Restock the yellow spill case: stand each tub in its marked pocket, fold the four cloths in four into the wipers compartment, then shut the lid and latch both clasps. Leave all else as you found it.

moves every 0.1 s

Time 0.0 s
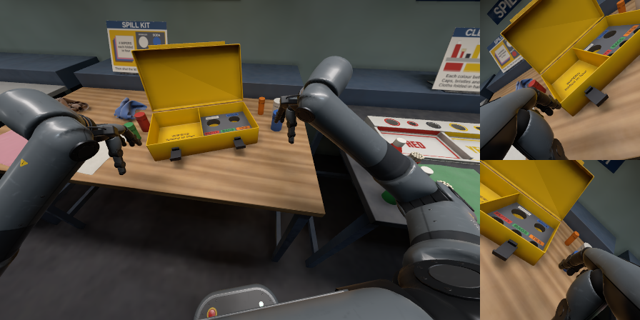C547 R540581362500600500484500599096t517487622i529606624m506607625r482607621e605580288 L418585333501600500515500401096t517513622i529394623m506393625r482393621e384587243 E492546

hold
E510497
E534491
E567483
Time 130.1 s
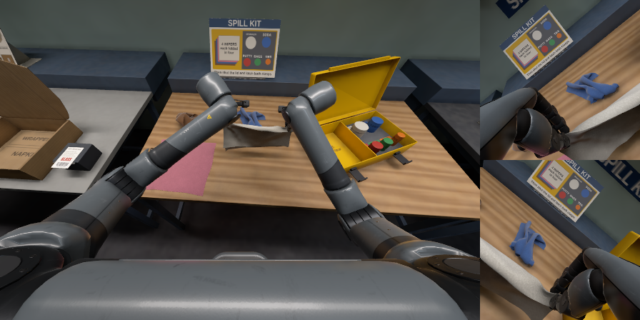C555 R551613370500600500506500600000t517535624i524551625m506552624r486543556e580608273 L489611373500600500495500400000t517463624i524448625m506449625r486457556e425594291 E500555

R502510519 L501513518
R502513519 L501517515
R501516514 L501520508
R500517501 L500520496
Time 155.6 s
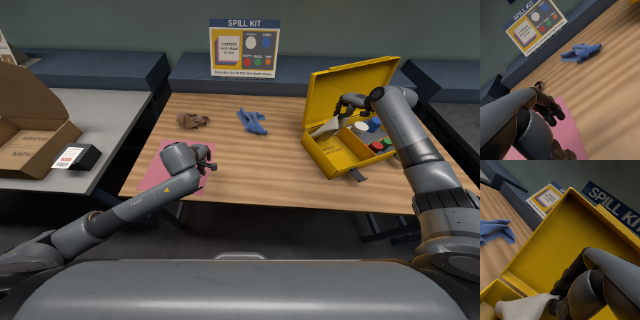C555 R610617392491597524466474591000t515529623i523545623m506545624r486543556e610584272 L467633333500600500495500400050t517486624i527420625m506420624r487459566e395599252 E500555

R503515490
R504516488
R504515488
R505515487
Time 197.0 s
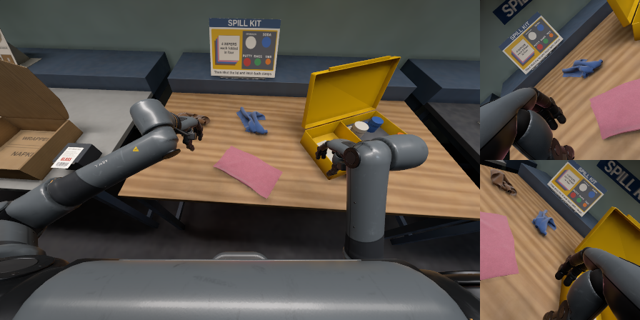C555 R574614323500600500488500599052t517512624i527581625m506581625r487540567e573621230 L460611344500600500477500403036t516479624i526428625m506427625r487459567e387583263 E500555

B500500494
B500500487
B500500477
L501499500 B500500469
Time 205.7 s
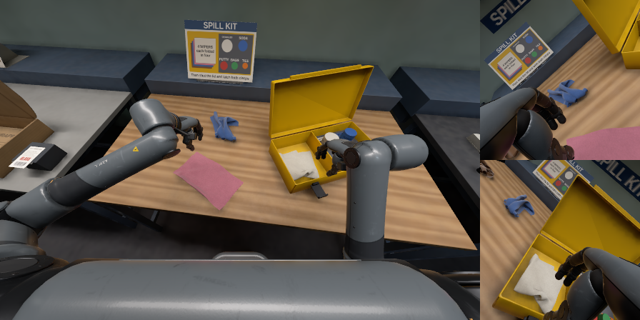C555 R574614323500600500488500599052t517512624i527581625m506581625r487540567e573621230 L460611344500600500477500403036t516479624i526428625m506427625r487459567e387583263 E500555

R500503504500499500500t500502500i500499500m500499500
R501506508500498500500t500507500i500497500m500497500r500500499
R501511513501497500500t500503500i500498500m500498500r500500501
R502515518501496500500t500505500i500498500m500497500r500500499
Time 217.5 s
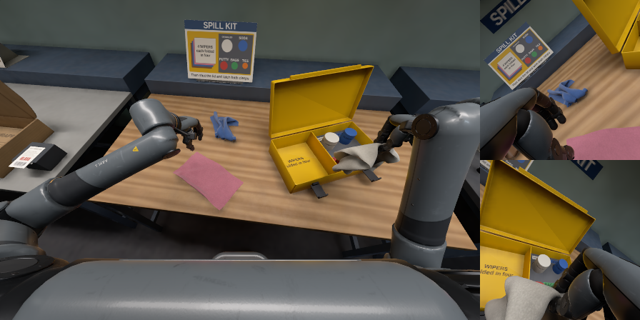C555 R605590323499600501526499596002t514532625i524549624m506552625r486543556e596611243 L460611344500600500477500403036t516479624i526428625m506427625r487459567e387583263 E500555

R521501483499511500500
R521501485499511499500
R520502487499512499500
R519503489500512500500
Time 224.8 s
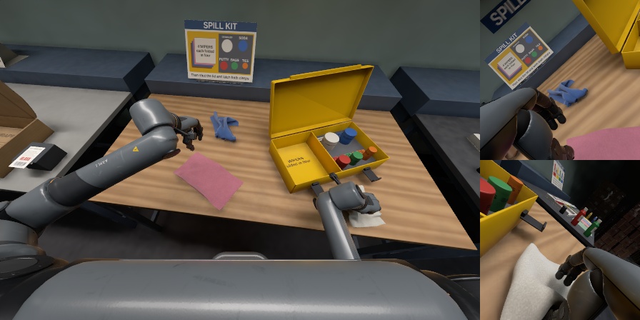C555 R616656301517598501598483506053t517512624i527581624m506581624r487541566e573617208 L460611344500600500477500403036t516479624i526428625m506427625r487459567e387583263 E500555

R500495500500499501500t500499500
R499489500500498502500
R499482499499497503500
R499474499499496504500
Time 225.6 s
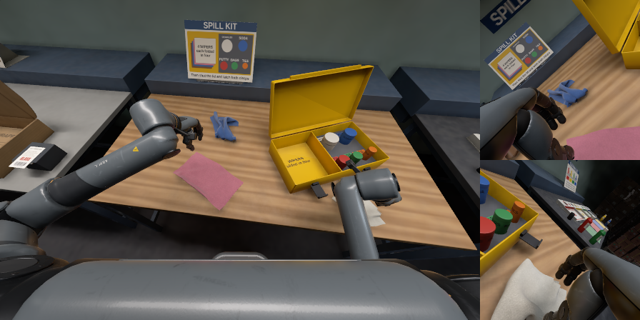C555 R614633301505600501598495520055t517511624i527582625m506582625r487540567e577616209 L460611344500600500477500403036t516479624i526428625m506427625r487459567e387582263 E500555

R488462503499488506500e509501511
R483473504499486504500e508499507
R479484505499485502500e506498501
R477492505499485501500e504497497
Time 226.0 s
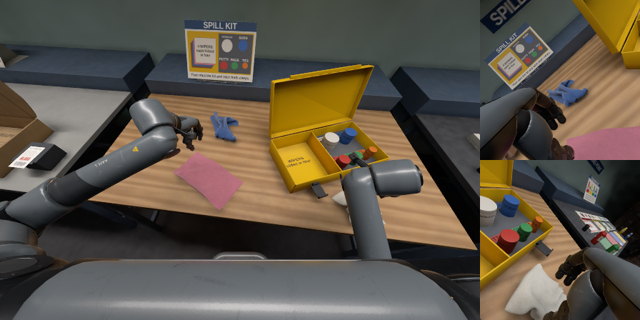C555 R606623303500600500592500540055t517511624i527582625m506582625r487540567e580616212 L460611344500600500477500403036t516479624i526428625m506427625r487459567e387583263 E500555

R476496505500485501500
R475497506500484501500
R476497506500484500500e476508502
R476498506500484500500e437518511
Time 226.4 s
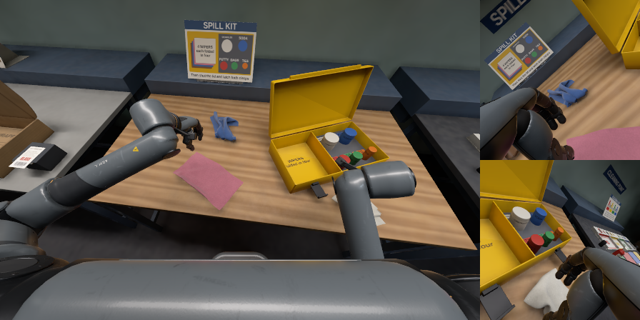C555 R595622305500600500580500560055t517511624i527582625m506582625r487540567e577616211 L460611344500600500477500403036t516479624i526428625m506427625r487459567e386583263 E500555

R475498506500485501500e413517519
R478497505500487500500e417506521
R487498503500492499500e450500513
Re483499504
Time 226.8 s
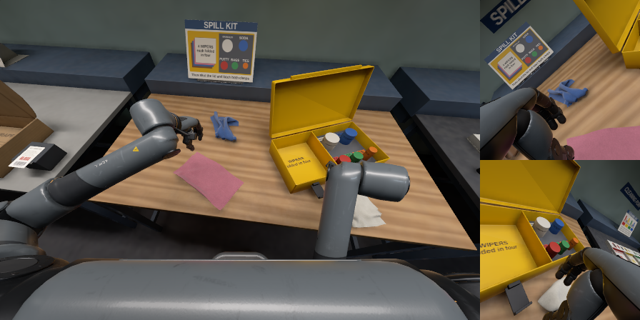C555 R588621307500600500569500572055t517511624i527582625m506582625r487540567e547620218 L461612344500600500477500403036t516479624i526428625m506427625r487459567e388583262 E500555

hold
hold
hold
hold
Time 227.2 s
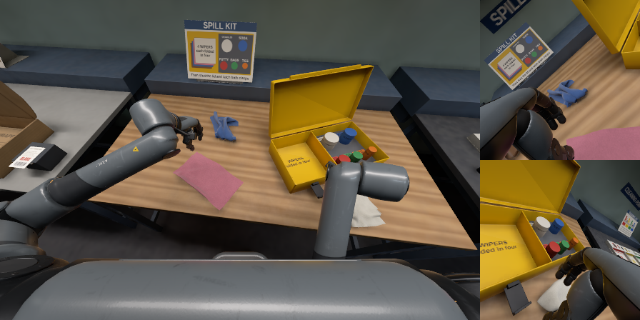C555 R588621307500600500569500572055t517511624i527582625m506582625r487540567e546620218 L460611344500600500477500403036t516479624i526428625m506427625r487459567e387583263 E500555

hold
hold
hold
hold
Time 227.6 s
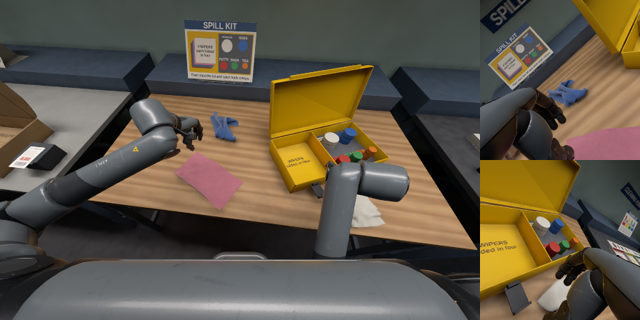C555 R588621307500600500569500572055t517511624i527582625m506582625r487540567e546620218 L460611344500600500477500403036t516479624i526428625m506427625r487459567e387583263 E500555

hold
hold
R498500502500499500500
R491498511502494501500
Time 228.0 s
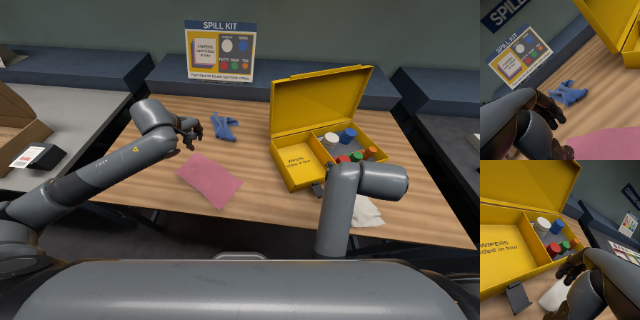C555 R587621308500600501568499573055t517511624i527582625m506582625r487540567e546620218 L460611344500600500477500403036t516479624i526428625m506427625r487459567e387583263 E500555

R478494527505486502500e512503511
R461490544507477502500e522505518
R443486555509468502500e528506527
R425481558511461502500e533504534
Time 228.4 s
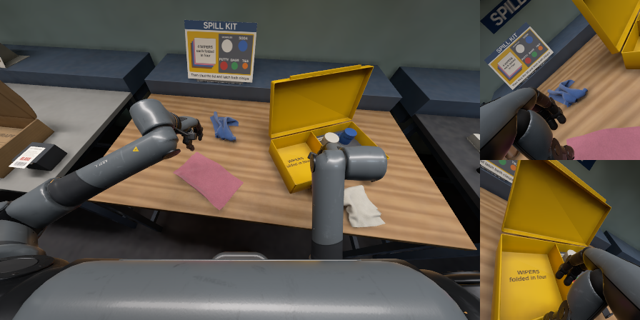C555 R571617324496600509542493590055t517511624i527582625m506582625r487540567e554622226 L460611344500600500477500403036t516479624i526428625m506427625r487459567e387583263 E500555

R411480552510456501500e537501541
R404483540508453500500e540496546
R404489525506452498500e542490549
R413498510503454496500e541483549
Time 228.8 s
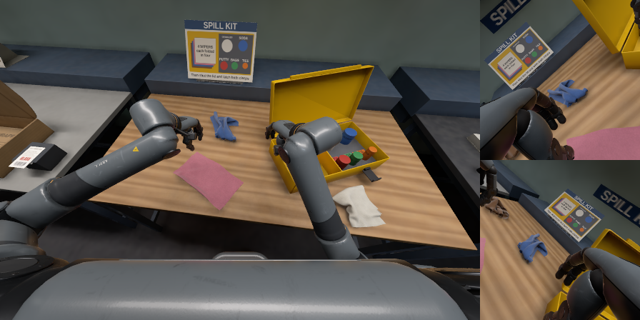C555 R531610342490598515476483596055t517511624i527582625m506582625r487540567e571621246 L460611344500600500477500403036t516479624i526428625m506427625r487459567e387583263 E500555

R428508499500458494500e539477547
R445515492497464494500e535473544
R463518490495471494500e531472538
R479518490494477494500e525473530
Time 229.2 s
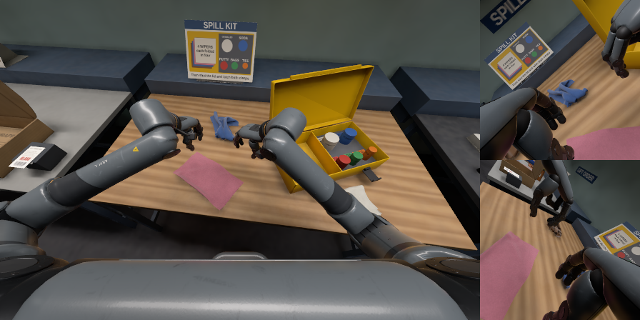C555 R507615340494600507429491570055t517511624i527582625m506582625r487540567e586610265 L460611344500600500477500403036t516479624i526428625m506427625r487459567e387583263 E500555

R490516492494483495500e519477522
R496511495496490497500e513483514
R499506497498495499500e507491507
R500502498499498500500
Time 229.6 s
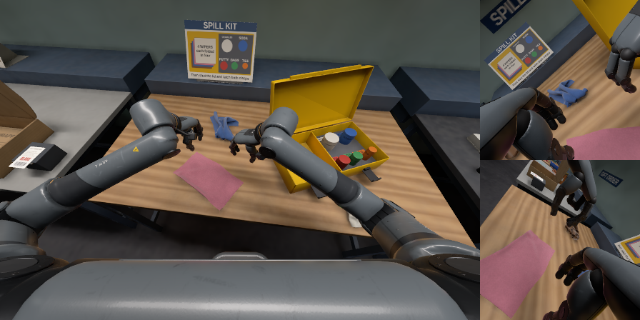C555 R504620337500600500418500557055t517511624i527582625m506582625r487540567e592602272 L460611344500600500477500403036t516479624i526428625m506427625r487459567e387583263 E500555

hold
hold
hold
R497501501500499500500t500502500i500499500m500499500 L499502498500498500500t500503500i500496500m500497500
R494503502t500506500i500497500m500497500r500500499 L499504497500496500500t500508500i501492500m500492500
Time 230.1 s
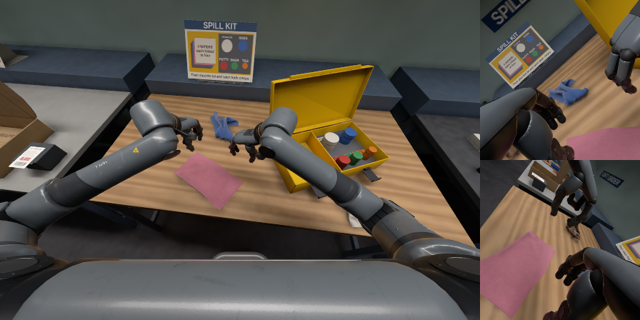C555 R504620337500600500417500556054t517512624i527582625m506582625r487540567e591602273 L460612344500600500478500402037t516480624i526427625m506426625r487459567e387583262 E500555

R491505503499498501500t500501500i500499500m500499500r500499500 L498507495501494499500
R488507504499497502500r500500501 L497509493501492499500
R484509505499496502500r500500501 L496512490501489498500i500498500
R481511506499495502500 L495515488502487498500
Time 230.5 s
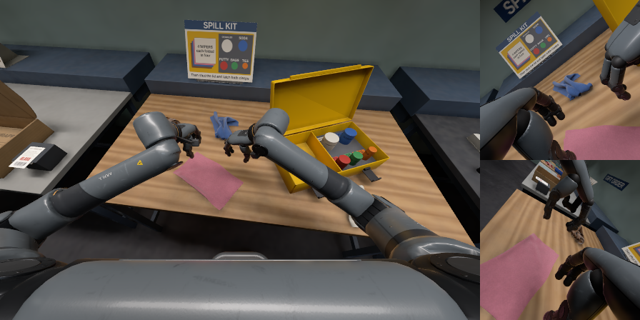C555 R498624339498600498414499552052t517513624i527581625m506581625r487540567e588603275 L459616340503600502493502400051t516487624i527419625m506419625r487459567e387586259 E500555

R477513508498494503500 L494517486502485498500
R475515509498494503500 L494518485502484498500
R473515510498494503500 L494519485502484498500
R471516510498493503500 L494519485502484498500
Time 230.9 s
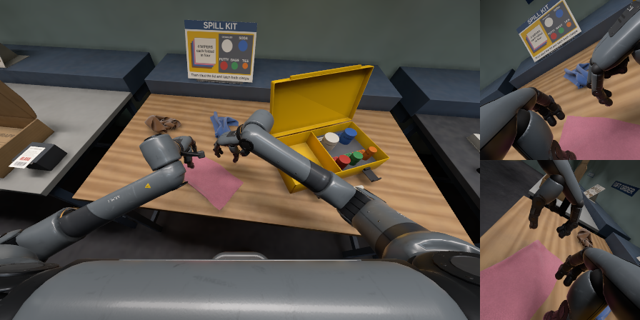C555 R486630343494600494410497544052t517513624i527581625m506581625r487540567e580603280 L456624334505600506516505401052t516487624i527419625m506419625r487459567e388591251 E500555

R471518509498493503500 L495519485502484498500
R472519509499493504500 L494519485501484498500
R476521506499494503500 L494519485501484498500
R480523503499496502500 L495520485502484498500
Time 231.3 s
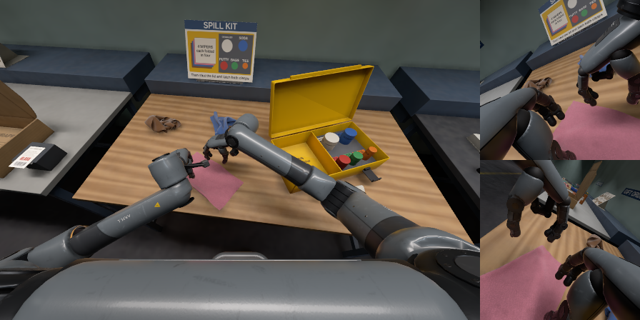C555 R475639346491599491406495535052t517513624i527581625m506581625r487540567e570602285 L454632328507599509540506408052t516487624i527419625m506419625r487459567e391597243 E500555

R486521500500498502500 L496523487502484499500e509512487
R490520498500499501500 L498526489501485499500e510512490
R494518498 L501528494501490499500e510511493
R496515498 L503529499501494499500e509510496
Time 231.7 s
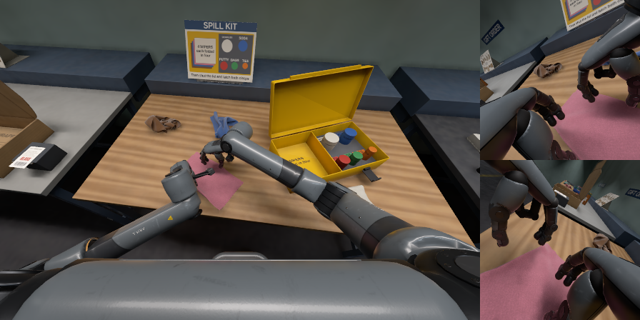C555 R471648346490599490406494533052t517513624i527581625m506581625r487540567e565603285 L453644324506599512556507417052t516487624i527419625m506419625r487459567e395602239 E500555

R497513498 L504525502
R497513497 L504520503
R497512497 L505517503
R497511498 L504516503
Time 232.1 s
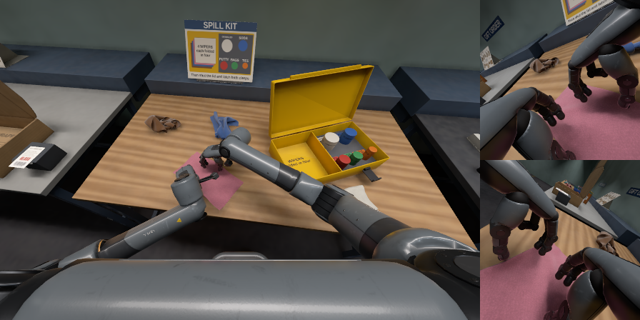C555 R469653345490599490406494533052t517513624i527581625m506581625r487540567e564604284 L455653325506599513557507418052t516487624i527419625m506419625r487459567e398605238 E500555

R498509498 L503514503
R499507498 L503510502
R500504499 L501505501
L500502500
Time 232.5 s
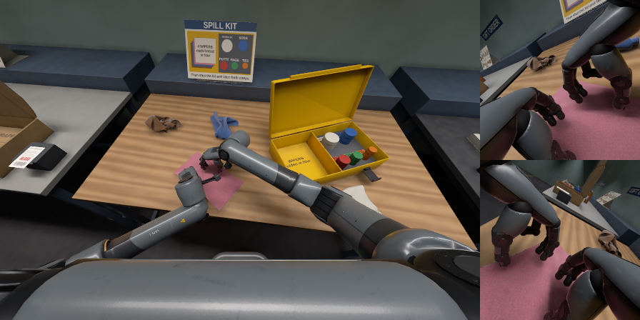C555 R469655344490599490406494533052t517513624i527581625m506581625r487540567e563605283 L456656326506599513557507418052t516487624i527419625m506419625r487459567e400606239 E500555

R500500500
hold
R500501500
R500503500 L500503500499500500500
R500506500499500499500 L500506500499500499500
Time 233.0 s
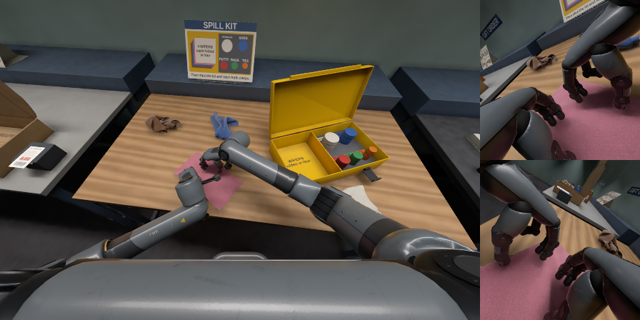C555 R469656344490599490406494533052t517513624i527581625m506581625r487540567e563605283 L456657326506599512557507418052t516487624i527419625m506419625r487459567e400606239 E500555

R500507500 L500507500499500498500
R500507500499500499500 L500508500
R500507500499500499500 L500507500499500499500
R499506500499500499500 L500506500499500499500
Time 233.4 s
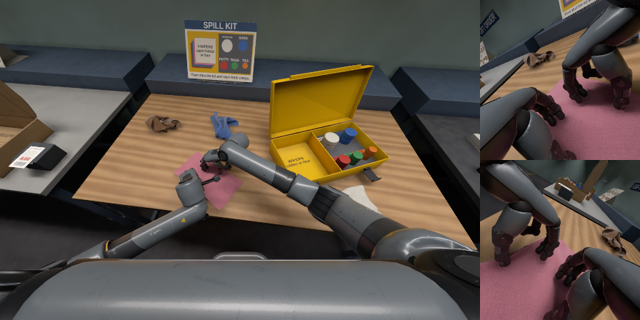C555 R469660344492599489406496533052t517512624i527581625m506581624r487540567e562605283 L456660326509599511557504418052t517487624i527419625m506419625r487459567e400607239 E500555

R499504500 L500505500
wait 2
Rm500501500 Lt500501500
Rt500506500i500495500m500496500 Lt500495500i500505500m500505500
hold
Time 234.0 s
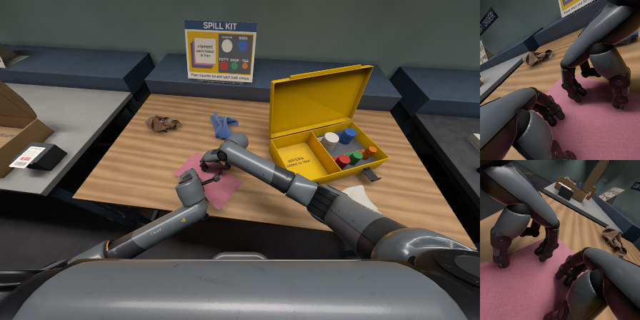C555 R468660345492599489406496533051t517512624i527580625m506580624r487540567e561605284 L456661326509599510557503418050t517487624i527420625m506420625r487459567e400607239 E500555

Ri500495500m500496501 Li500505500m500505500
Rt500505500i500495500m500496501 Lt500495500i500505500m500505500
Ri500495500m500495500 Li500505500m500505500
Rt500504500i500495500m500495500 Lt500496500i500505500m500505500
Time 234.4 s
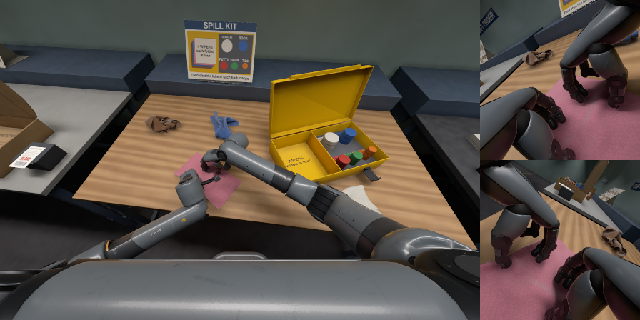C555 R468659345492599489406496533041t517517624i526574625m506576625r487540567e561605284 L456661326509599510557503418041t517483624i526426625m506426625r487459567e401607239 E500555

Rt500504500i500495500m500495500 Lt500495500i500505500m500506500
Rt500505500i500495500m500495500 Lt500495500i500505500m500506500
Rt500505500i500495500m500495500 Lt500495500i500505500m500506500
Rt500505500i500495500m500495500 Lt500495500i500505500m500507499
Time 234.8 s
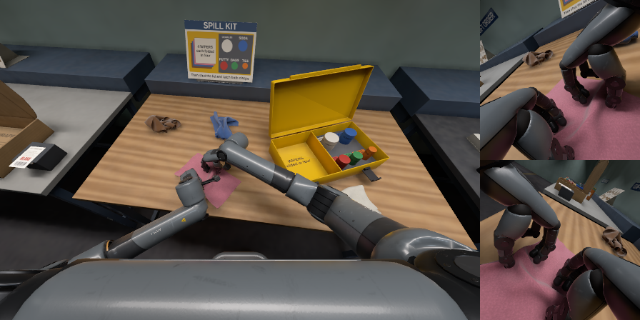C555 R468660344492599488406496533031t517521624i525567625m506570624r487540567e561605284 L456661327509599511557503418030t517479624i525433625m506432625r487459567e401607239 E500555

Rt500505500i500495500m500495500 Lt500495500i500505500m500507499
Rt500505500i500495500m500495500 Lt500494500i500505500m500507499
Rt500505500i500495500m500495500 Lt500494500i500505500m500506500
Rt500505500i500495500m500495500 Lt500494500i499505500m500506500
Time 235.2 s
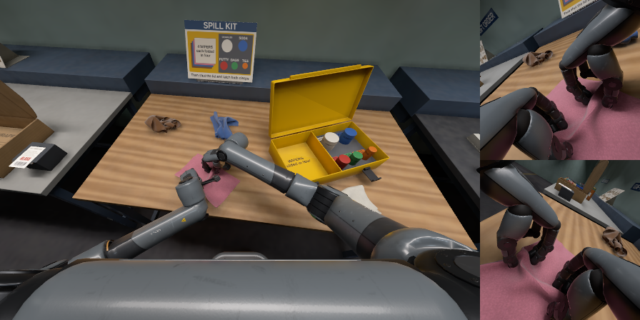C555 R468659344492599488406496533020t517526624i525561625m506566624r487540567e561605284 L456661327509599511557504418018t517473624i525439625m506438625r487459567e401607239 E500555

Rt500506500i500495500m500495500 Lt500494500i499506500m500507499
Rt500506500i499494500m500495500 Lt500494500i499506500m500508499
Rt500506500i499494500m500495500 Lt500493500i499507500m500507499
Rt500507499i499493499m500495500 Lt500493499i499507499m500502499
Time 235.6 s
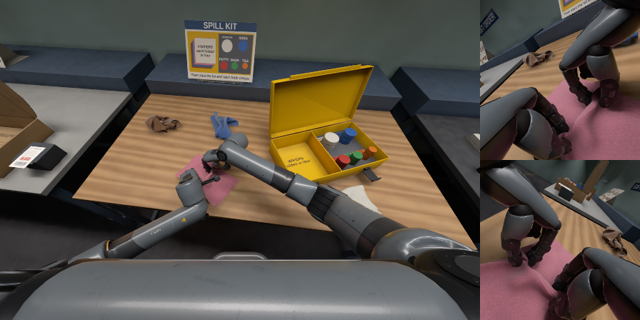C555 R468659344492599488406496533012t517531624i524556625m506562625r487540567e561605284 L456661327509599511557504418009t517469624i524444626m506442626r487459567e401607239 E500555

R503504501500500499500t500507499i499492498m500495500 Lt500492499i499507498
Rt500504499i499494499m500499500 Lt500492499
Rt500508498i500494498m500498499r500500499 Lt500495499i500503499m500504499
Rt501511497i499493498m500496498r500500497 Lt501491497i499507498m500507498r500500498
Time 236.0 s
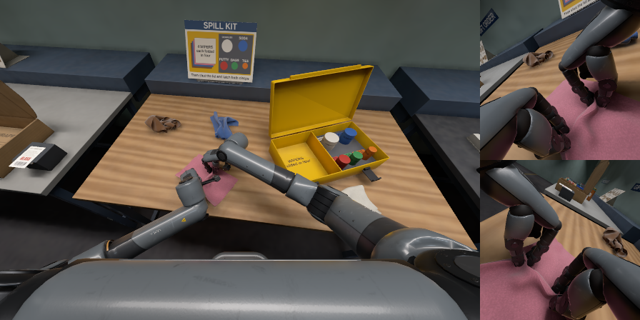C555 R468659344492599489406496533005t517534624i524552625m506559625r487540567e561605284 L457661327509599511557504418004t517465625i524447626m506442626r487459567e401607239 E500555

Rt501511497 Lt501488496i499509497m500509497r500500497
Rr500500497 Lr500500497
Rt501510497i499493497m500497499r500500497 Lr500500497
Rr500500497 Lr500500497
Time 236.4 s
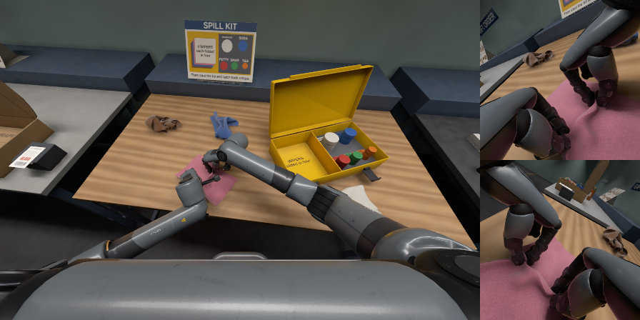C555 R468660344492599489406496533002t517536624i524552625m506557624r487540563e561605284 L456661327509599511557504418002t517465624i524448625m506445625r487459564e401607239 E500555

Rr500500497 Lr500500497
Rt501510497r500500497 Lt501487496r500500497
hold
Rr500501498 Lr500499497
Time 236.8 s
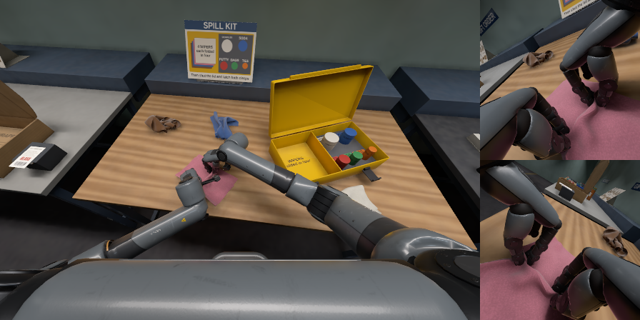C555 R468660344492599488406496533001t517537624i524553625m506556624r487540559e561605284 L456661327509599511557504418002t517465624i524448625m506445625r487459560e401607239 E500555

Rr500501498
Lr500499498
Rr500501499 Lr500499499
Lr500499499
Rr500501499
Rr500501499
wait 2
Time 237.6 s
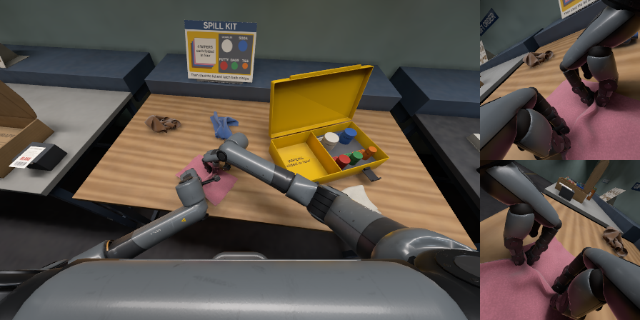C555 R468660344492599488406496533001t517537624i524553625m506556624r486543556e561605284 L456661327509599511557504418002t517465624i524448625m506445625r486457556e401607239 E500555

R502499502t501514495i499489496m500495498r500500501 L498499499t502483494i499510496m500508496e497497502
R502496502t502517494i499488496m500494498 L498496499t502480493i499512496m500510495
R501493502m500495498 L499493500t502480493
R501491501t502517494 L500491500
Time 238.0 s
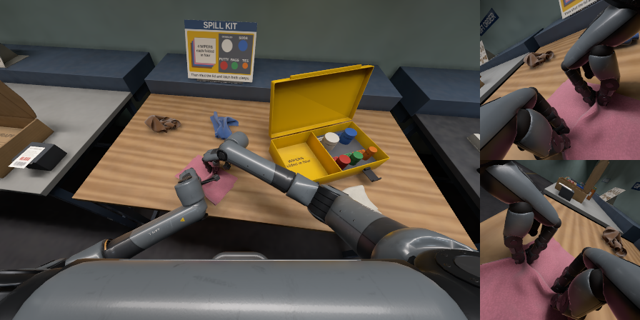C555 R469659344492599488406497533000t516537623i524553626m506554623r486543557e561605284 L456659326509599511557503418000t517464624i524449625m506447625r486457556e400606239 E500555

R501490501i499488495m500496498r500500499 L500491499t502479493i499512496m500508496
R501490501 L499491499
R501490501 L499490500
R500488501t502517494i499487495 L500489500
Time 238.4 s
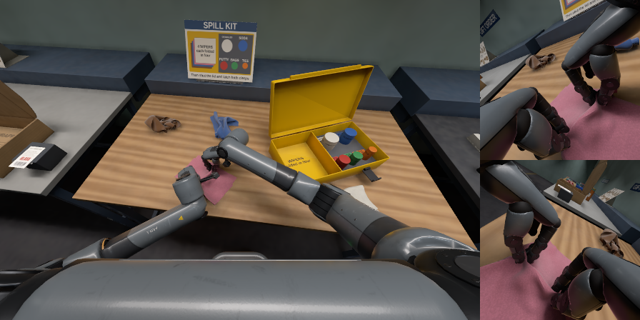C555 R469654344492599488406497533000t516538623i524553626m506554623r486543556e562604284 L456655326509599511557503418000t517464624i524448626m506447625r486457556e399606239 E500555

R500486501 L500486499
R501485500 L500485499
R501484500 L500484499
R501485501 L500485500e497497504
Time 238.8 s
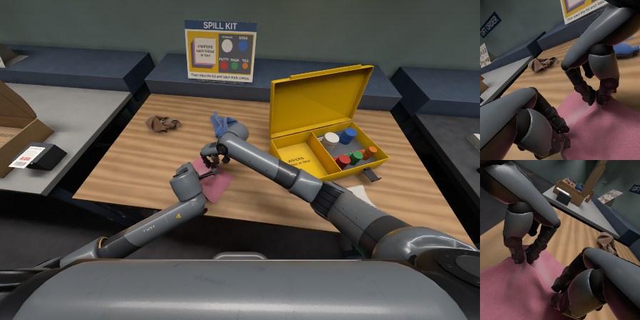C555 R469648344492599488406497533000t516538623i524553626m506554623r486543556e563603285 L456648326509599511557504418000t517464624i524447626m506447625r486457556e399605240 E500555

R501486501 L500486500e497496504
R500489501 L499489500e498498503
R500493500 L500494499
L500498499
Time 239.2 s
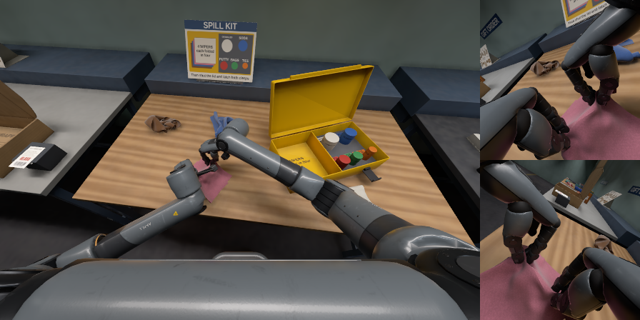C555 R468643344492599488406497533000t516538623i524553626m506554623r486543556e564602286 L456644326509599511557504418000t517464624i524447626m506447625r486457556e398605241 E500555

hold
R501500501
hold
hold
R501497501 L500497501
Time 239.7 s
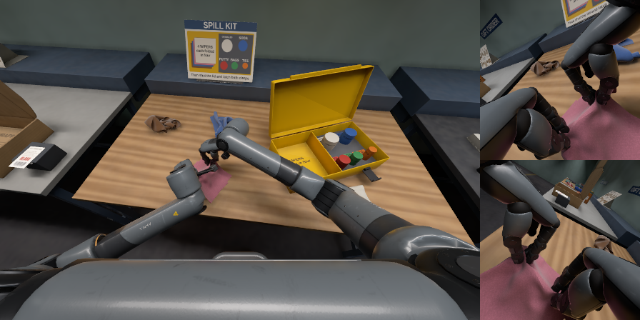C555 R469643344492599488406497533000t516538623i524553626m506554623r486543556e564602286 L456644326509599511557504418000t517464624i524447626m506447625r486457556e398605241 E500555

R501493502 L500493501
R502488503500501500500 L500487502
R502483503 L501482502500501500500
R503477504 L501477503
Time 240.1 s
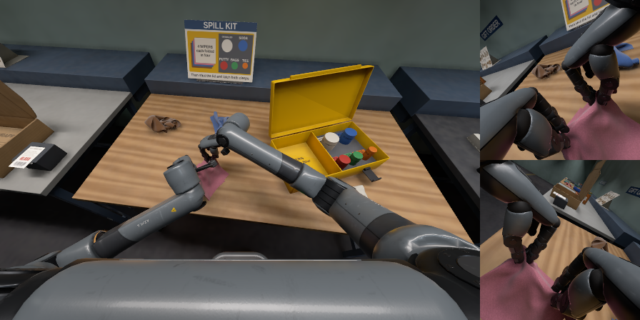C555 R469637345492599488406497534000t516538623i524553626m506554623r486543556e564601287 L456637327509599511557504418000t517464624i524447626m506447625r486457556e398604242 E500555

R503471505500501500500 L502472504500501500500
R503468506 L502469505e500497515
R503467506500501500500 L502468505500501501500
R505467506501502500500 L503467506500502501500
